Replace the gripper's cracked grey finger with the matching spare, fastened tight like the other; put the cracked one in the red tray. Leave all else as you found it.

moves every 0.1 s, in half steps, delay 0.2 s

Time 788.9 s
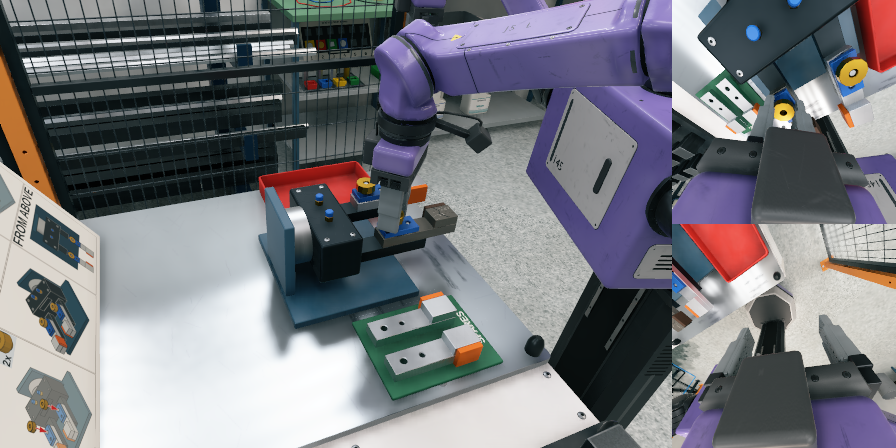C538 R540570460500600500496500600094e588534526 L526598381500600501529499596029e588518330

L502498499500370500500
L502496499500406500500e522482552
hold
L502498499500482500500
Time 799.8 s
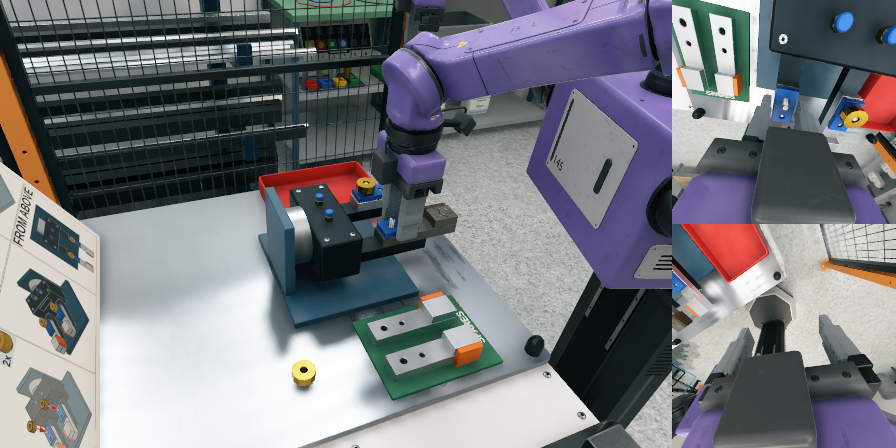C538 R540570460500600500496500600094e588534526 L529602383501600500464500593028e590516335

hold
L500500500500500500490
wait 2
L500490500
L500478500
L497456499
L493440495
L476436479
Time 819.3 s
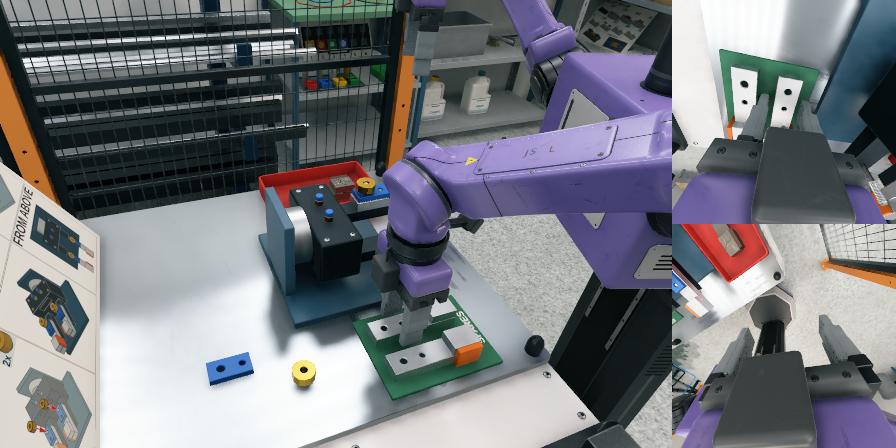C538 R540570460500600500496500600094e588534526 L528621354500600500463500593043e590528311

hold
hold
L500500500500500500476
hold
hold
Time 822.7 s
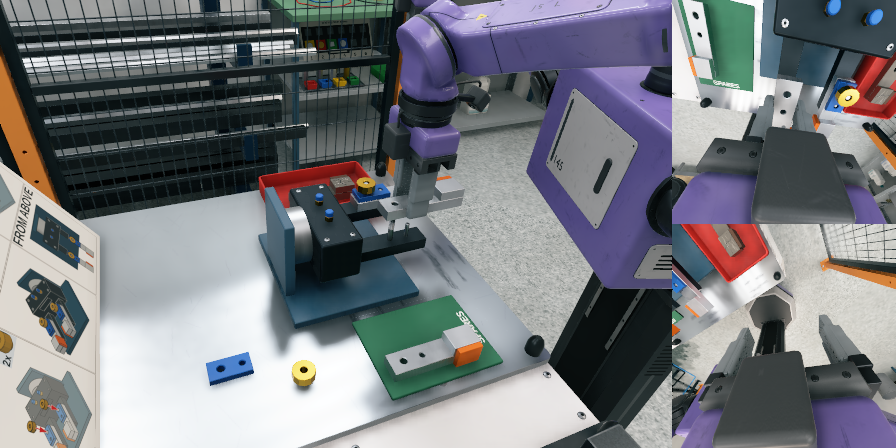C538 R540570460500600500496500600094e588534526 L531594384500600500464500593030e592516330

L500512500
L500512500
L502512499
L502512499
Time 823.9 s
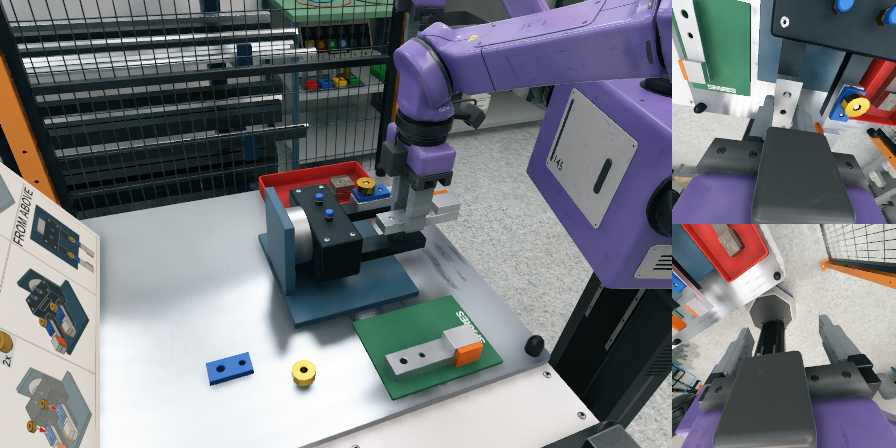C538 R540570460500600500496500600094e588534526 L531600384500600500464500593030e590517330

L500512500
L502512499
L502512499
L500512500
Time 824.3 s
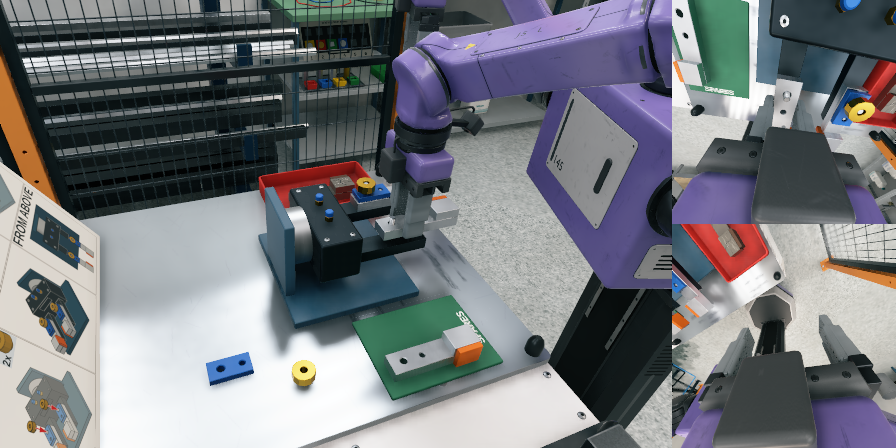C538 R540570460500600500496500600094e588534526 L531602384500600500464500593030e589518331

L500512500
L500512500
L502512499
L500512500
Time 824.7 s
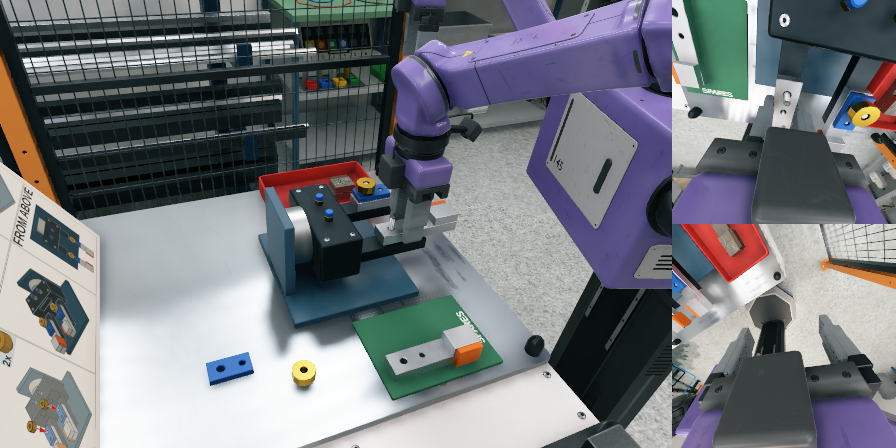C538 R540570460500600500496500600094e588534526 L531605384500600500464500593030e588518331

hold
L500498500
hold
hold
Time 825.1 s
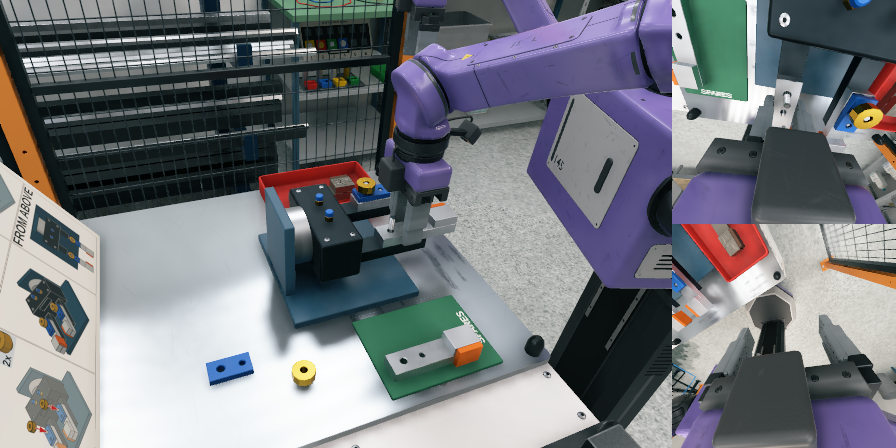C538 R540569460500600500496500600094e588534526 L531605384500600500464500593030e588518331

hold
hold
hold
L500500500500500500513
hold
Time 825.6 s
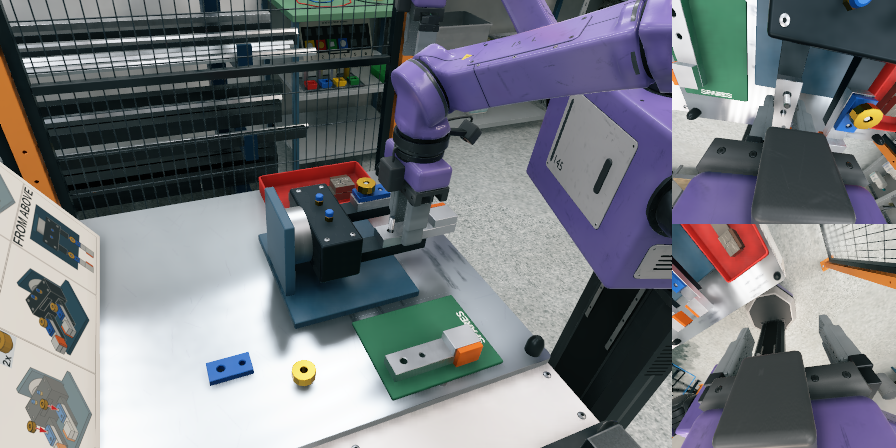C538 R540570460500600500496500600094e588534526 L531605384500600500464500593030e588518331

hold
hold
L502498499
L502490499
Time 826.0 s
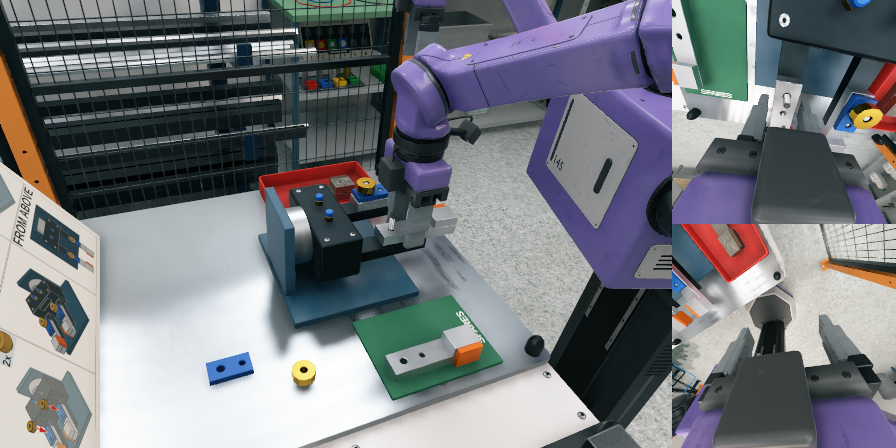C538 R540569460500600500496500600094e588534526 L531605384500600500464500593043e588518331

L500476500
L500452500
L496434497
L485424488
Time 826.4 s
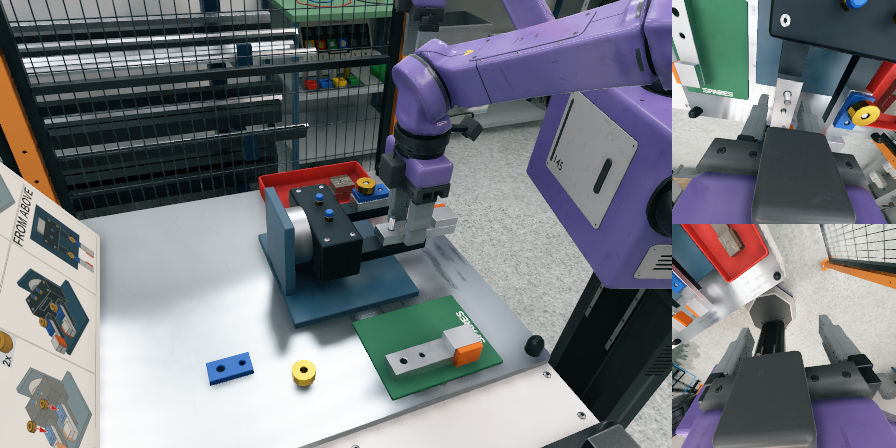C538 R540570460500600500496500600094e588534526 L531603384500600500464500593043e589517331

L466426472500500500503e506500490
L436438449e487512487
L412448428e470520486
L396458414e457526490
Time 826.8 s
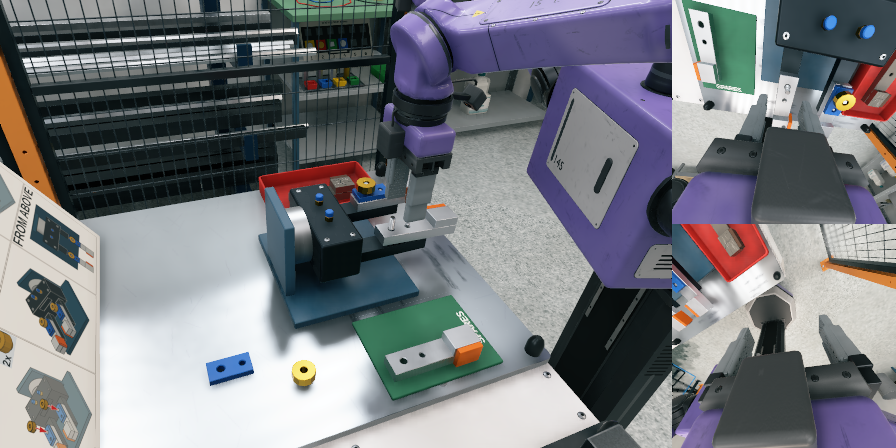C538 R540569460500600500496500600094e588534526 L528591381500600500464500593046e592516330

L389464408e450530494
L390482410500498500500e443538498
L392506411e437544500
L398540417e435552499
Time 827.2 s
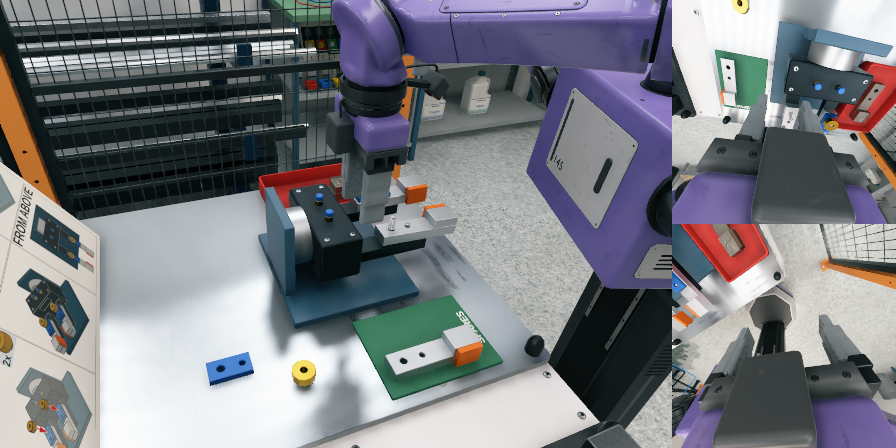C538 R540570460500600500496500600094e588534526 L511584367500600501464500593046e586520328

L401568420e432560499
L405586423e430568499
L408594423e430576504
L409594427e430584508
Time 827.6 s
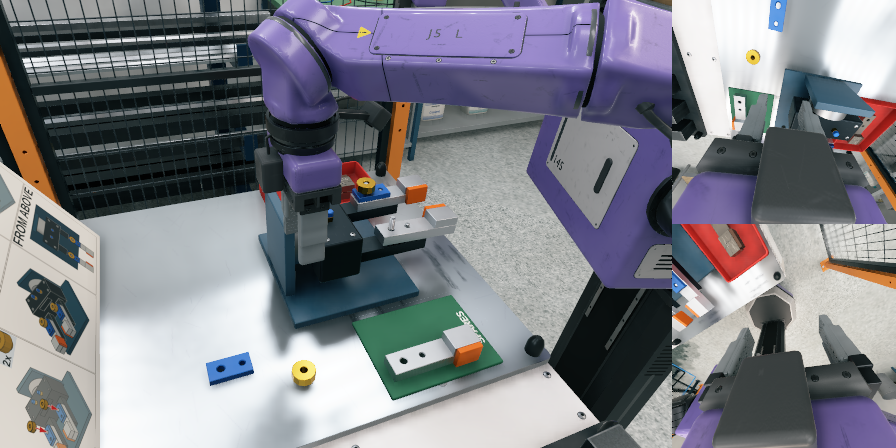C538 R540570460500600500496500600094e588534526 L494590354501600501463500593046e575528328

L417590432
L433572447
L454552463
L475528481
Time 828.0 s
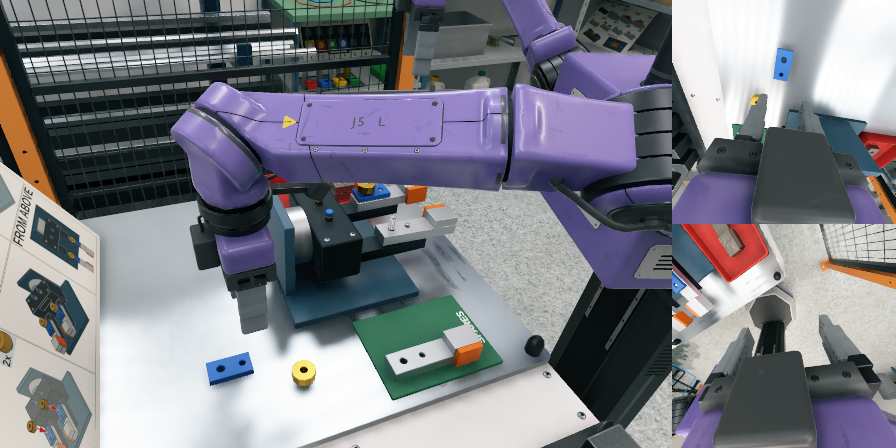C538 R540570460500600500496500600094e588534526 L480605341501600501463500593046e563542329

L489512492
hold
hold
hold
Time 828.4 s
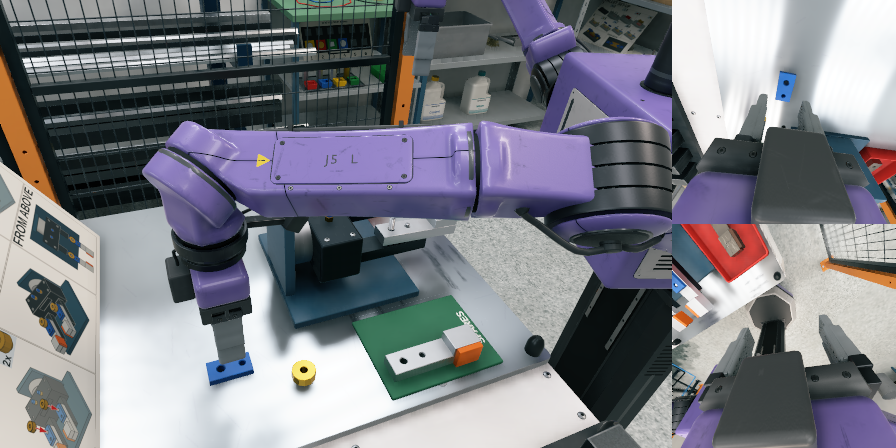C538 R540570460500600500496500600094e588534526 L475610338501600500464500593046e558549331

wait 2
L500508500500500500496
L500520500
L500542500
L498558501
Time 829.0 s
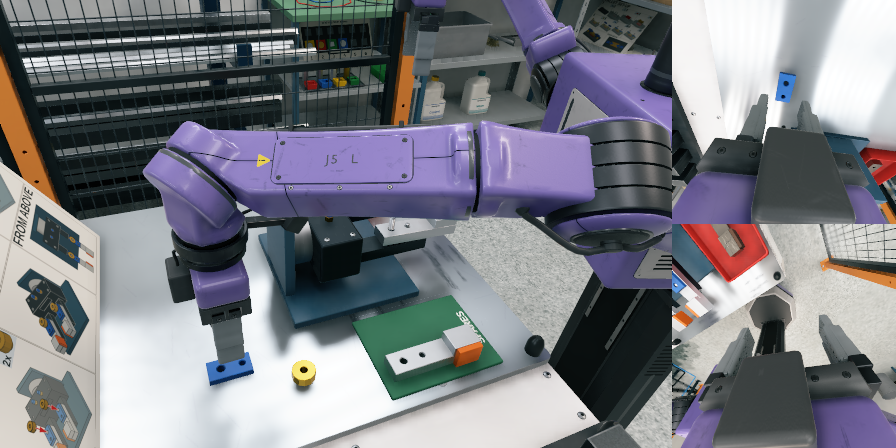C538 R540570460500600500496500600094e588534526 L475610338500600500463500593042e558549331

L498564501498502501500
L498558501
L501544502
L500530500
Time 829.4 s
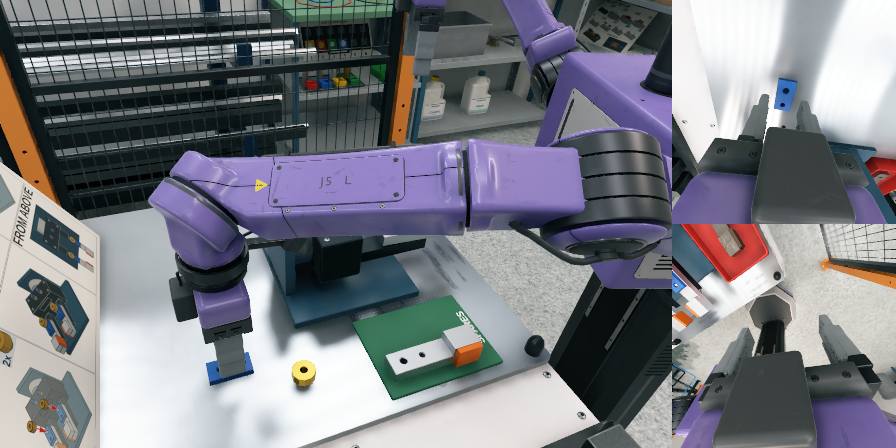C538 R540570460500600500496500600094e588534526 L475617338501600500463500593042e557552331

L500516500
hold
hold
hold
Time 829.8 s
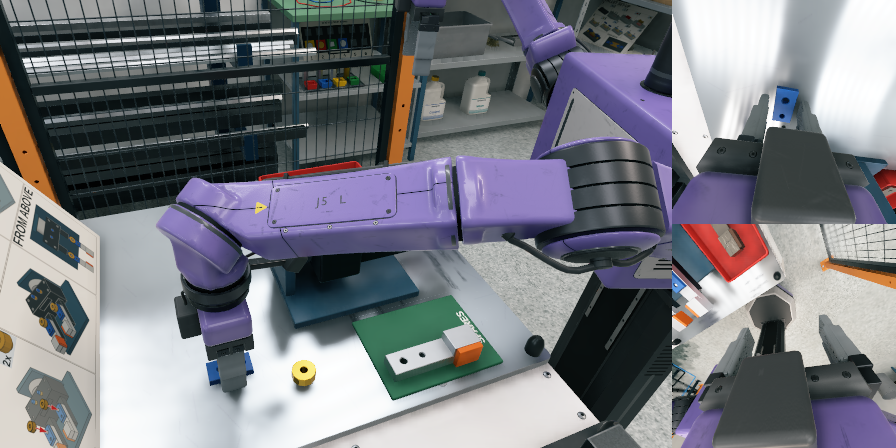C538 R540570460500600500496500600094e588534526 L475624338500600499464501593042e557553331

L502500499500500500478
hold
hold
hold
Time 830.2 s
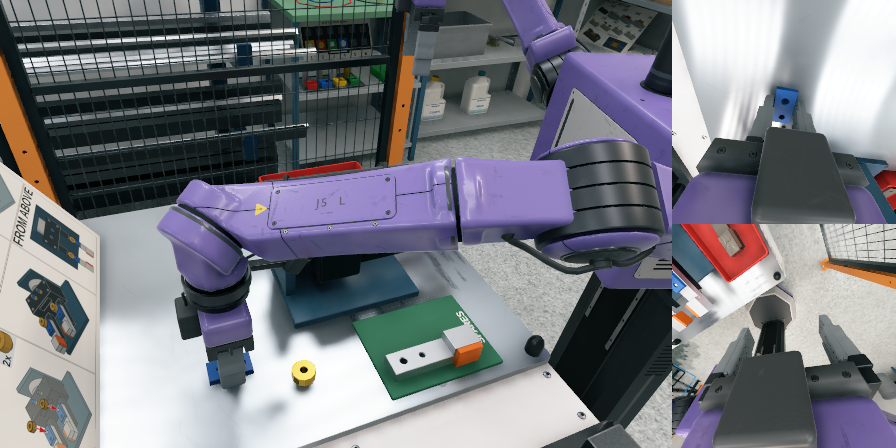C538 R540570460500600500496500600094e588534526 L475625338500600499464501593028e557553331

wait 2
L500488500500500500490
L500474500
L501446502
L504422504
L512394510e516462501
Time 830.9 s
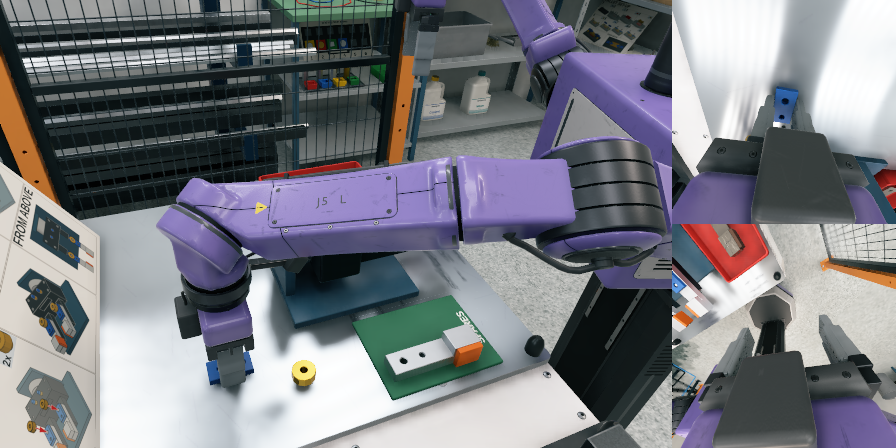C538 R540570460500600500496500600094e588534526 L475623338500600499464501593028e557553331

L520374517
L530368523
L542374535
L562404552
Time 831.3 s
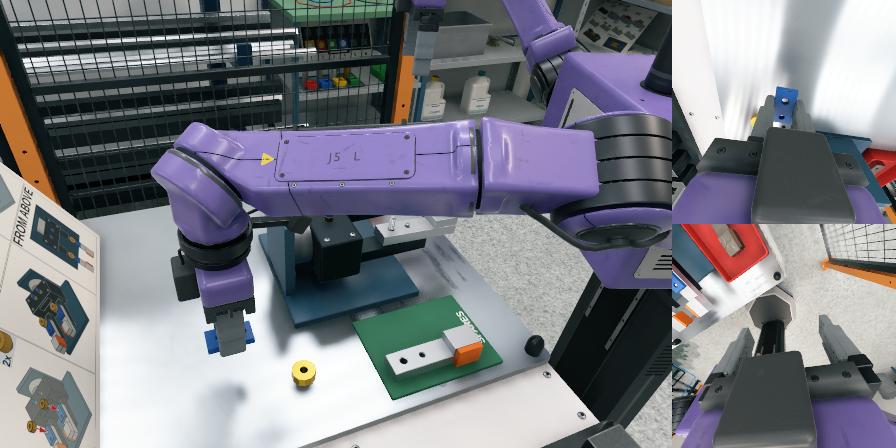C538 R540570460500600500496500600094e588534526 L476611339500600499464500593028e560547331

L584436569
L604470586e573428476
L616488596e576436477
L622496600e572444484
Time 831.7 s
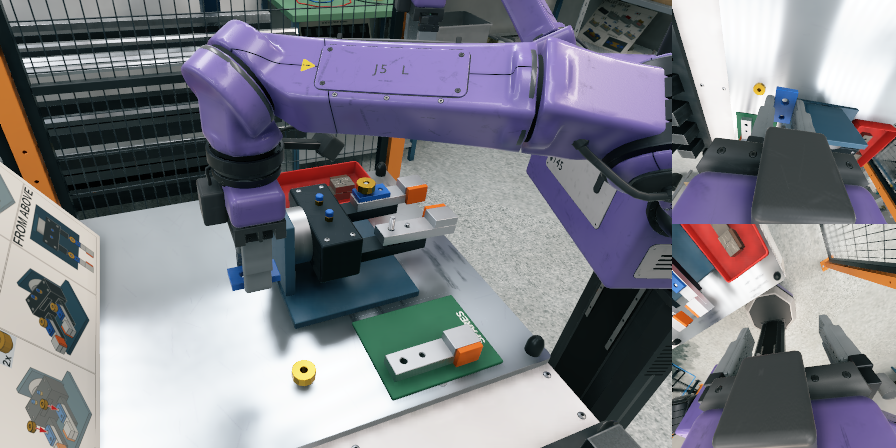C538 R540570460500600500496500600094e588534526 L485591347499600499464501593028e568535331

L623498601
L623500601
L622502600
L614510593501498497500e550466511
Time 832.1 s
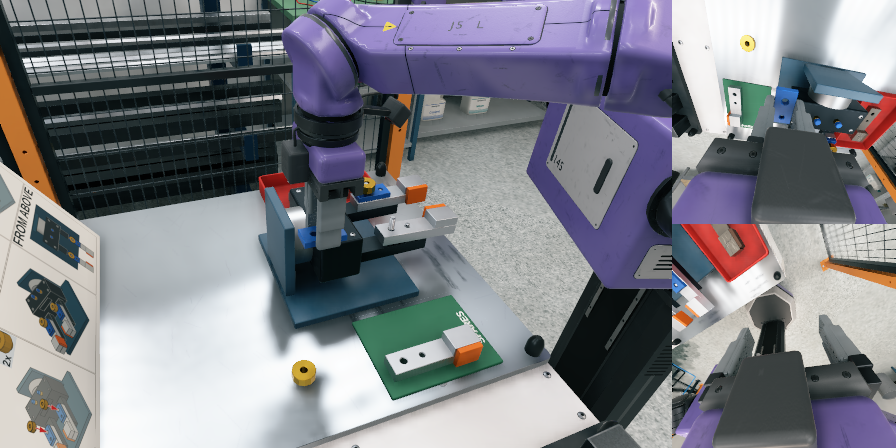C538 R540570460500600500496500600094e588534526 L504589363499600499464500593028e580524328

L601520581
L572528558
L545530536502500499500
L520522517
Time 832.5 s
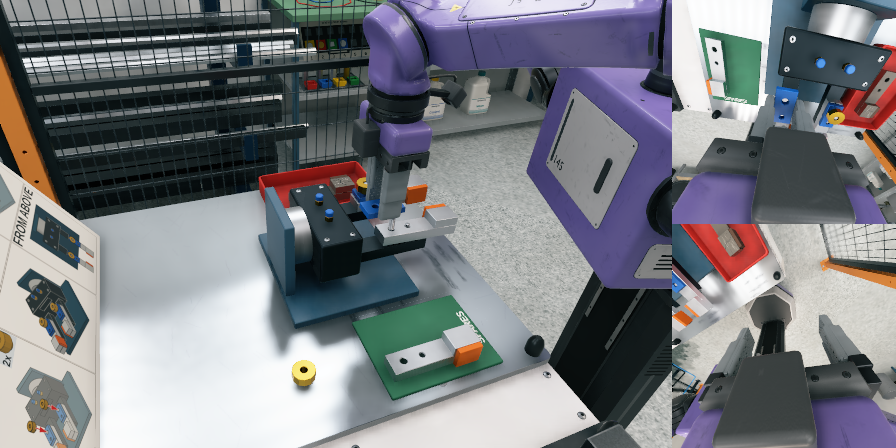C538 R540570460500600500496500600094e588534526 L523590378499600499464501593028e589518330

L508512507
hold
hold
hold
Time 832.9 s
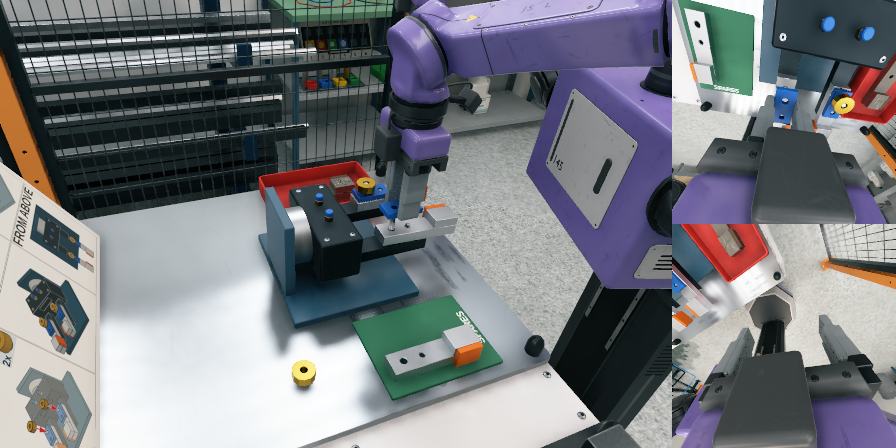C538 R540570460500600500496500600094e588534526 L528594383500600500464500593028e591517331

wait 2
L500500500
L499504498
L499508498
L499512498
L500512500
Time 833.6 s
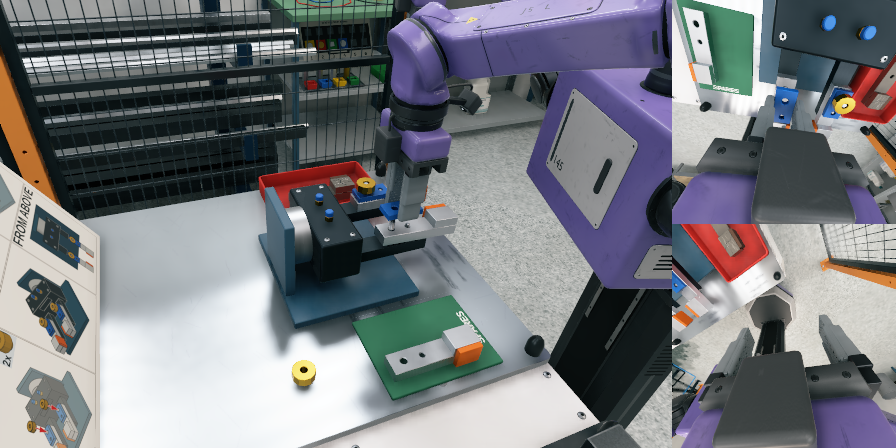C538 R540570460500600500496500600094e588534526 L529595383500600500464500593028e590517331

L500514500
L500514500
L500514500
L500514500
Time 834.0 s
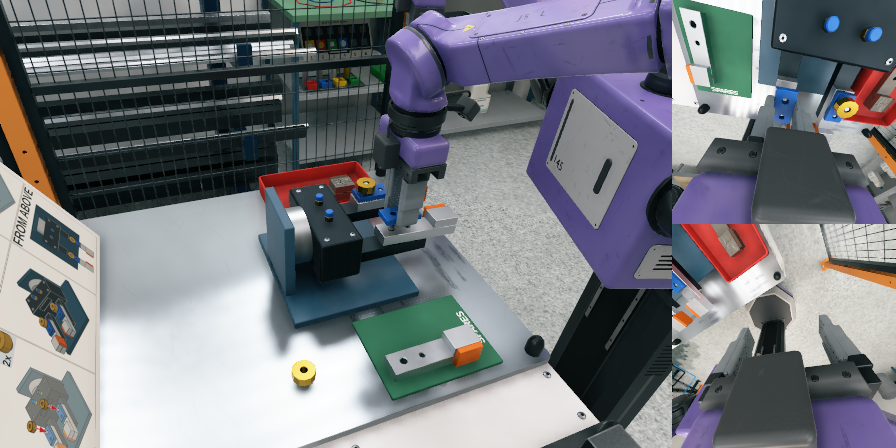C538 R540570460500600500496500600094e588534526 L528597383500600500464500593028e590517331

L500514500
L502514499
L502514499
L500514500
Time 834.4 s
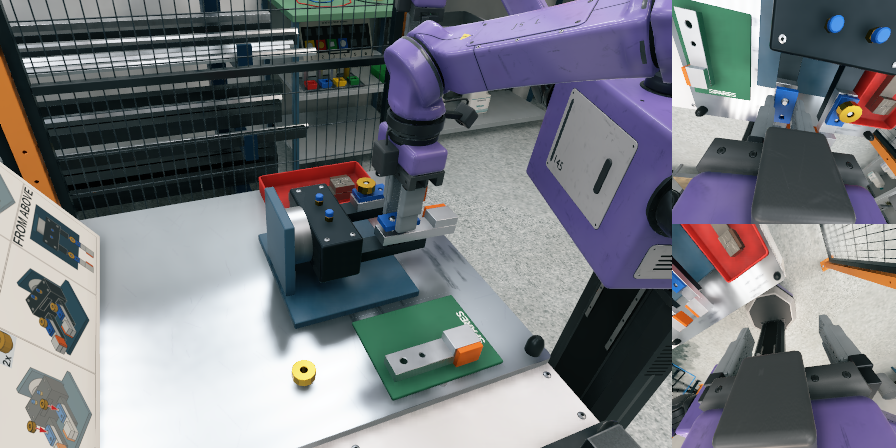C538 R540570460500600500496500600094e588534526 L528599383500600500464500593028e589517331

L500514500
L500514500
L500512500
L500512500
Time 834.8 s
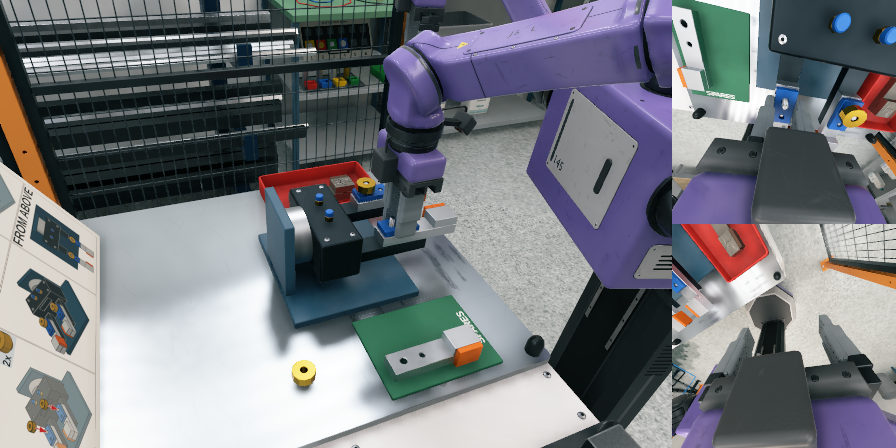C538 R540570460500600500496500600094e588534526 L528602383500600500464500593028e588518331

L500500500
hold
hold
hold
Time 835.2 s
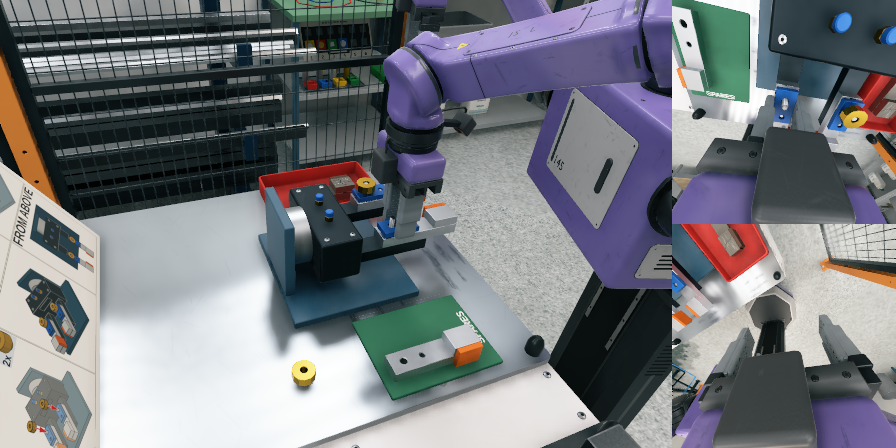C538 R540570460500600500496500600094e588534526 L528602383500600500464500593028e588518331

hold
hold
L500500500500500500514
hold
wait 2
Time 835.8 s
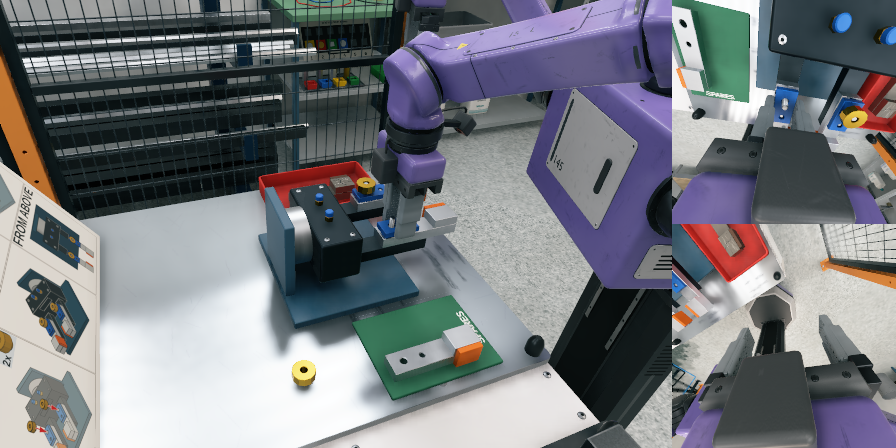C538 R540570460500600500496500600094e588534526 L528602383500600500464500593037e588518331

hold
L500492500
L500480500
L498460496
L495442489500500500504
L479438468
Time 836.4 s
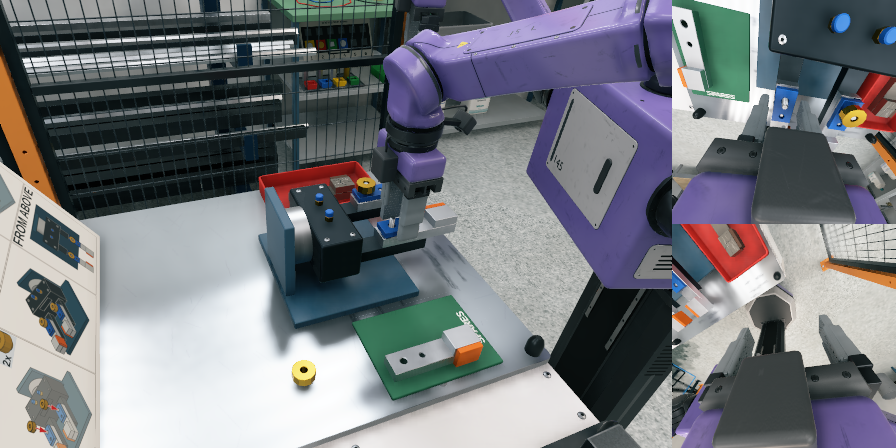C538 R540570460500600500496500600094e588534526 L528601383500600500464500593042e589518331

L461442441500498500500e505508475
L441456414500496500500e494518465
L427470391499494498500e484524463
L423494382499494498500e475530463
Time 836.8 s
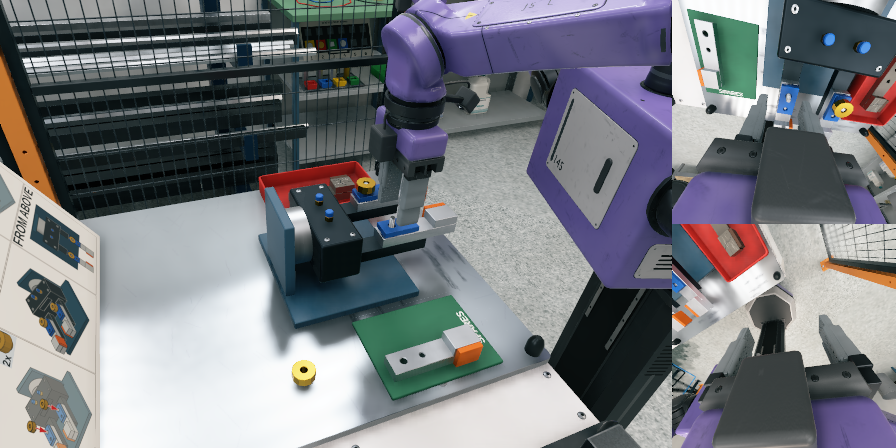C538 R540570460500600500496500600094e588534526 L526591378500600500464500593046e591517330

L423518384500494500500
L427548391500494500500
L429574395498494501500
L434588401498494501500
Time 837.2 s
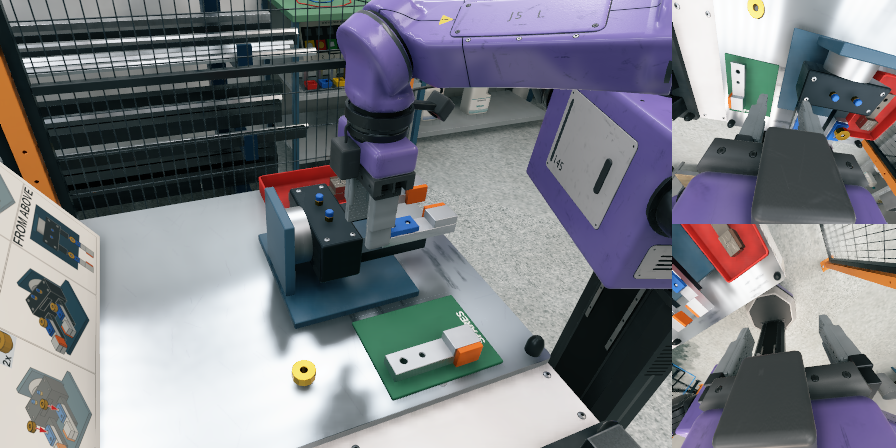C538 R540569460500600500496500600094e588534526 L513589360500600500461500592046e588522323

L437592406498494501500
L450578422e461550477
L462558443
L478534466499498503500
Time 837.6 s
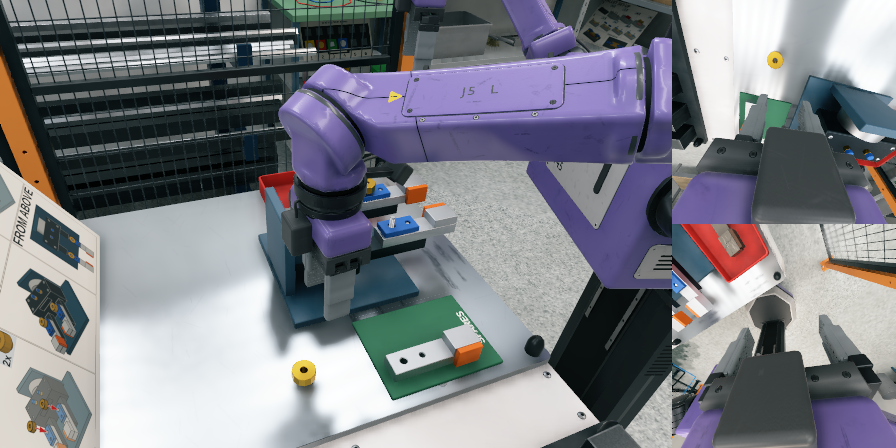C538 R540570460500600500496500600094e588534526 L502601343501600500457500590046e580529319

hold
L496506497
hold
hold
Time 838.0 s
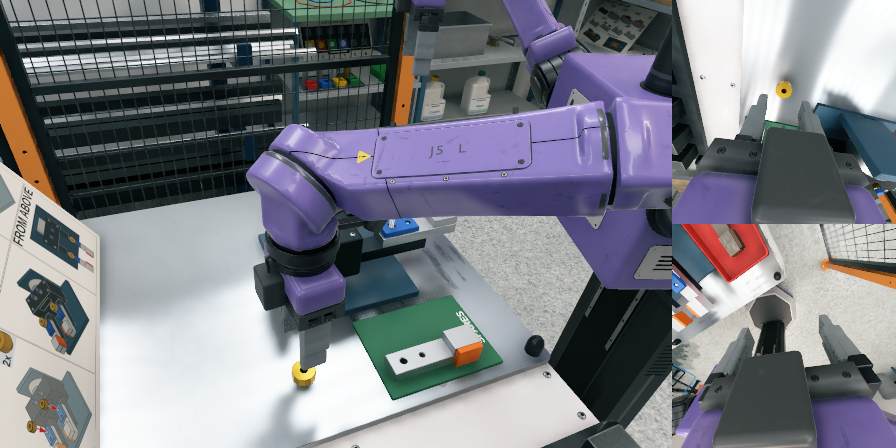C538 R540570460500600500496500600094e588534526 L497609336500600500456500590046e576535317

L500500500
hold
hold
L500510500500500500492
L501522502
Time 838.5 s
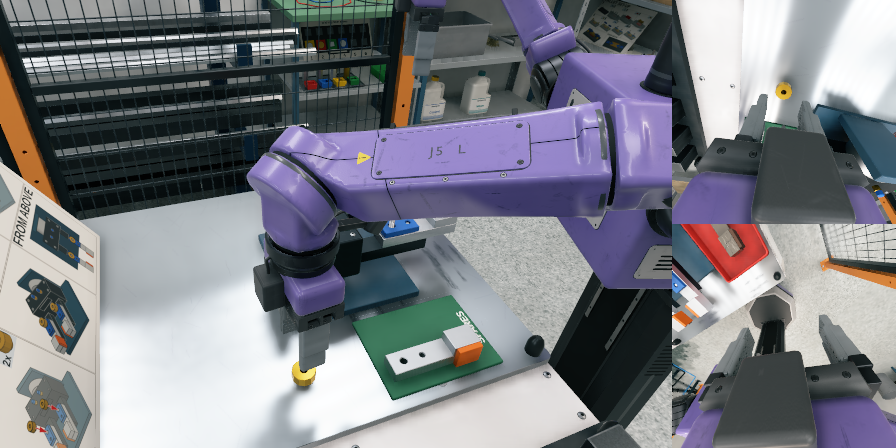C538 R540570460500600500496500600094e588534526 L497609336500600500456500590046e576535317

L503542501
L504556500
L504564500
L503560501
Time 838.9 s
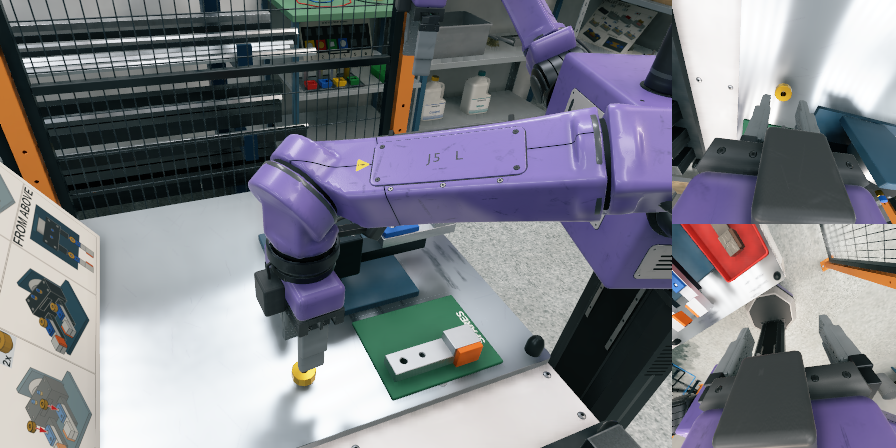C538 R540570460500600500496500600094e588534526 L497612336500600500456500590038e576535317

L500546500
L500530500
hold
hold
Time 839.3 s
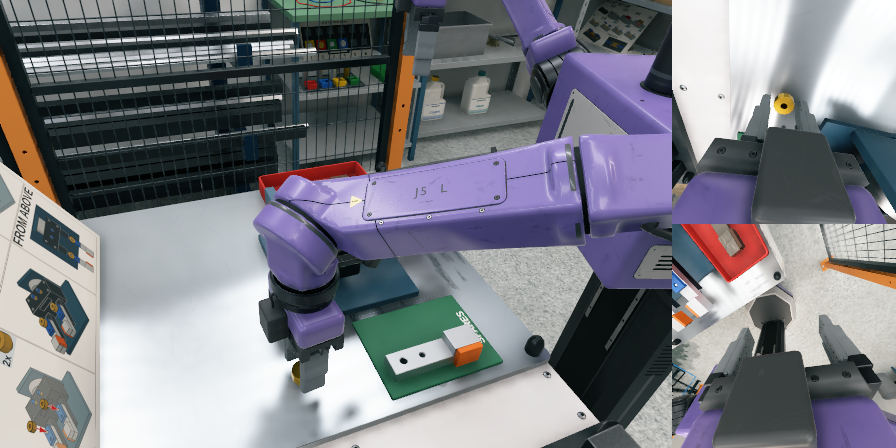C538 R540570460500600500496500600094e588534526 L497622336500600500456500590038e574538316

hold
hold
L500500500500500500483
hold
